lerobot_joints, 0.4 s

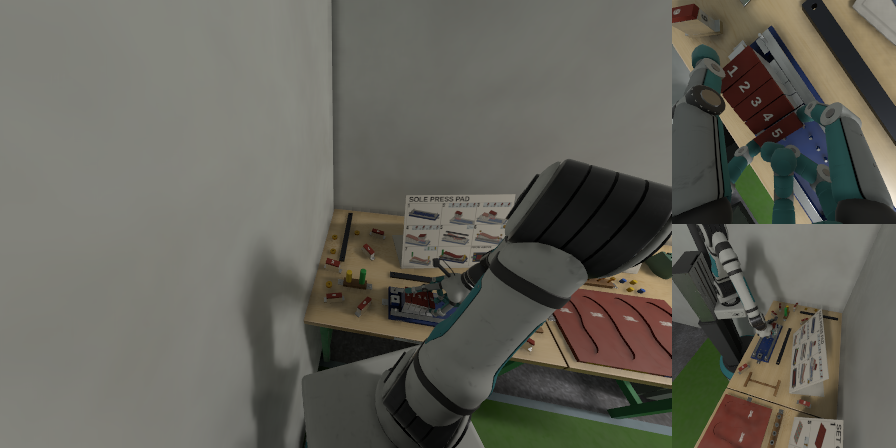R joints 58 17 131 25 47 36, 302 -241 860, 15 34 -93, -37 -85 -37, 80, tips 0 -107 138, 35 -11 148, -9 -13 117, 13 -18 90, -32 -10 147. Torso joints 623. Base. Camera 21 166 1574, 70 -16 -69, -23 -97 0
{"j1.pos": 58.0, "j2.pos": 16.9, "j3.pos": 131.4, "j4.pos": 24.8, "j5.pos": 47.4, "j6.pos": 35.9, "grip.pos": 51, "thumb_x.pos": 0.0, "thumb_y.pos": -107.3, "thumb_z.pos": 138.1, "index_x.pos": 35.0, "index_y.pos": -10.8, "index_z.pos": 147.8, "middle_x.pos": -9.0, "middle_y.pos": -12.5, "middle_z.pos": 116.5, "ring_x.pos": 12.6, "ring_y.pos": -17.7, "ring_z.pos": 90.3, "little_x.pos": -31.7, "little_y.pos": -9.6, "little_z.pos": 147.3, "t1.pos": 623.1, "forward.pos": 0.0, "left.pos": 0.0, "turn_left.pos": 0.0}

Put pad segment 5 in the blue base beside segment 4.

{"j1.pos": 57.6, "j2.pos": 17.1, "j3.pos": 131.1, "j4.pos": 24.6, "j5.pos": 47.5, "j6.pos": 36.7, "grip.pos": 51, "thumb_x.pos": 0.0, "thumb_y.pos": -107.0, "thumb_z.pos": 138.6, "index_x.pos": 18.7, "index_y.pos": -8.0, "index_z.pos": 142.6, "middle_x.pos": -10.2, "middle_y.pos": -14.2, "middle_z.pos": 113.0, "ring_x.pos": 12.2, "ring_y.pos": -16.8, "ring_z.pos": 93.1, "little_x.pos": -17.8, "little_y.pos": -8.6, "little_z.pos": 142.4, "t1.pos": 623.1, "forward.pos": -0.2, "left.pos": 0.0, "turn_left.pos": 0.0}
